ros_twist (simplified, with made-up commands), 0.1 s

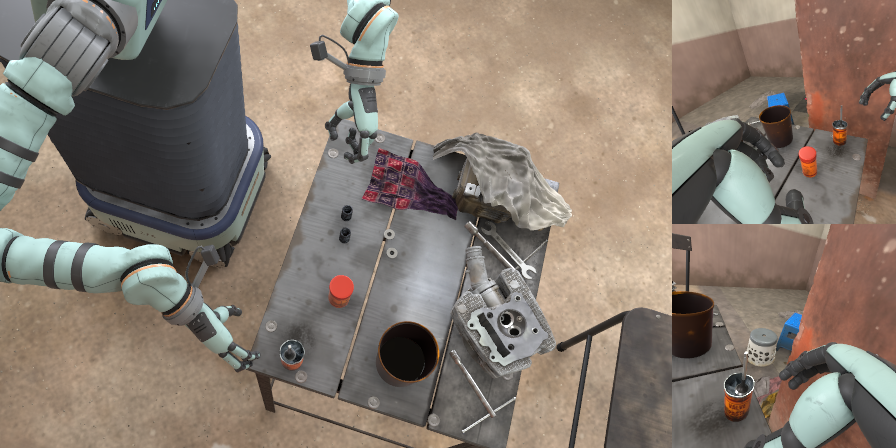R 441 -508 130, 39 33 -86, 64 -77 -1, 64, tips 12 1 105, 18 78 105, 3 78 105. L 495 -194 234, -35 -43 -83, -77 64 -1, 17, tips 14 -19 91, 14 -60 92, 5 -37 62. Camera 589 -714 1198, -6 38 -92, 95 30 6

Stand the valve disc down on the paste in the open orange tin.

right_twist: {linear: {x: -0.008, y: 0.000, z: 0.003}, angular: {x: 0.00, y: 0.00, z: 0.00}}
right_gripper: {position: 0.064}
right_thumb: {thumb_x: 0.000, thumb_y: 0.000, thumb_z: 0.000}
right_index: {index_x: 0.000, index_y: 0.000, index_z: 0.000}
right_middle: {middle_x: 0.000, middle_y: 0.000, middle_z: 0.000}
left_twist: {linear: {x: 0.000, y: -0.001, z: 0.000}, angular: {x: 0.00, y: 0.00, z: 0.00}}
left_gripper: {position: 0.017}
left_thumb: {thumb_x: 0.000, thumb_y: 0.000, thumb_z: 0.000}
left_index: {index_x: 0.000, index_y: 0.000, index_z: 0.000}
left_middle: {middle_x: 0.000, middle_y: 0.000, middle_z: 0.000}
